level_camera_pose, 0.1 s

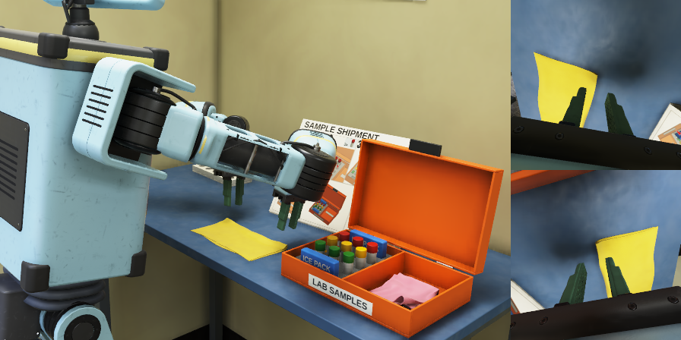R 93 573 1457, -19 98 2, -75 -14 -64, 30. L -52 572 1624, -2 98 -20, 75 15 65, 30. Base. Camera 636, 1 28 96, 100 -2 0
R523643614481598502425486436030 L487643656498598480575515565030 B500500500

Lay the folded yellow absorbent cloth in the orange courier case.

R523643614480598502424486436030
